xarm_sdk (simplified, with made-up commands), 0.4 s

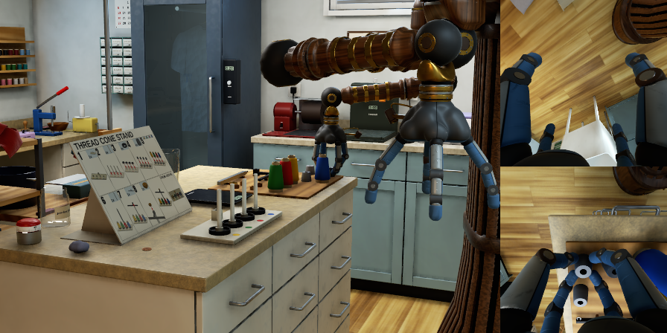R 432 -666 896, 0 0 -100, 84 54 0, 36, tips 0 -27 179, 28 0 179, 0 28 179, -28 0 179. L 150 746 1099, 0 0 -100, 0 -100 0, 195, tips 0 110 179, 110 0 179, 0 -110 179, -110 0 179. Base. Camera 248 2052 1376, 18 -97 -17, -98 -18 0
right.set_servo_cartesian([432.4, -666.0, 895.9, 180.0, -0.2, 122.6])
right.set_gripper_position(155)
right.move_thumb(0.0, -26.7, 179.2)
right.move_index(27.8, 0.0, 179.2)
right.move_middle(0.1, 28.4, 178.8)
right.move_ring(-28.3, -0.2, 178.8)
left.set_servo_cartesian([149.7, 745.9, 1098.9, -179.9, 0.1, 0.0])
left.set_gripper_position(850)
left.move_thumb(0.0, 109.7, 178.9)
left.move_index(109.8, 0.0, 178.8)
left.move_middle(0.0, -109.8, 178.8)
left.move_ring(-109.8, 0.0, 178.8)
base.move(0.0, 0.0, 0.0)

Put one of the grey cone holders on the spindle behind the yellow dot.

right.set_servo_cartesian([432.3, -665.9, 896.0, 180.0, -0.2, 122.6])
right.set_gripper_position(64)
right.move_thumb(0.0, -15.0, 175.1)
right.move_index(13.5, 0.1, 173.2)
right.move_middle(0.1, 14.8, 173.7)
right.move_ring(-15.1, -0.1, 173.8)
left.set_servo_cartesian([149.6, 746.0, 1098.8, -180.0, 0.1, 0.0])
base.move(0.0, -0.1, 0.0)
